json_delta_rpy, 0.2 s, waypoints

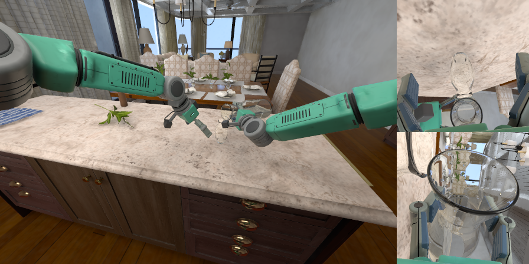R 775 -163 143, 98 17 -4, 6 -11 99, 53. L 676 -3 104, 32 -42 -85, 79 62 0, 116. Base. Head 0 30. Camera 138 -2 406, 86 0 -51, 0 -100 0

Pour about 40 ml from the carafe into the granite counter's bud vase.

{"right": {"position": {"x": 0.0, "y": 0.0, "z": 3.1}, "rotation": {"roll": -1.4, "pitch": -0.9, "yaw": 0.0}, "grip": 0.38}, "left": {"position": {"x": -0.4, "y": 0.1, "z": -0.5}, "rotation": {"roll": 0.3, "pitch": 0.0, "yaw": 0.7}}, "base": {"forward": 0.1, "left": 0.0, "turn_left": 0.0}, "head": {"pan": 0.1, "tilt": 0.3}}
